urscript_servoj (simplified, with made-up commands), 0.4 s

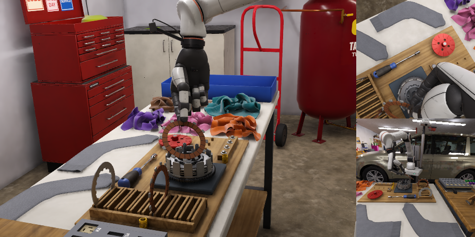R joints -3 29 76 -14 92 17, 639 148 187, -47 59 -66, 53 -41 -74, 0, tips 22 57 176, 23 76 178, 9 64 89, -15 61 80, -31 60 72. Torso joints 453. Base. Camera 11 933 506, 61 -74 -30, -78 -63 -4
servoj([-0.0599, 0.5139, 1.3329, -0.2450, 1.6048, 0.3037])
rq_move(255)
set_thumb([0.022, 0.057, 0.176])
set_index([0.023, 0.076, 0.178])
set_middle([0.009, 0.064, 0.089])
set_ring([-0.015, 0.061, 0.080])
set_little([-0.031, 0.060, 0.072])
set_torso([0.453])
set_base([0.000, 0.000, 0.0000])

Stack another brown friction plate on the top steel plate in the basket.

servoj([0.1380, 0.6936, 1.2601, -0.1227, 1.8295, 0.3729])
set_thumb([0.024, 0.074, 0.170])
set_index([0.026, 0.059, 0.171])
set_ring([-0.015, 0.060, 0.080])
set_base([0.000, 0.000, -0.0001])
